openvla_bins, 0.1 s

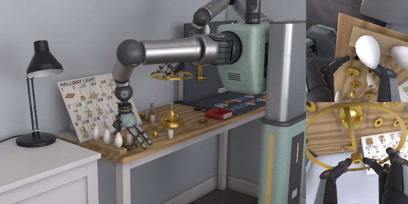R 96 -149 2169, -42 76 49, -68 10 -73, 25, tips 0 -22 145, 23 78 145, 0 20 146, -23 78 145. L -111 181 1891, 5 95 31, -86 -12 49, 36, tips 0 28 145, 23 -103 129, 0 -26 146, -23 -102 129. Base. Camera 630, 0 -97 -23

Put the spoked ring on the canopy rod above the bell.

128 129 128 128 128 128 20 128 128 128 128 128 128 128 128 128 128 128 128 128 131 128 128 128 128 73 128 128 128 128 128 128 128 128 128 128 128 128 128 128 128
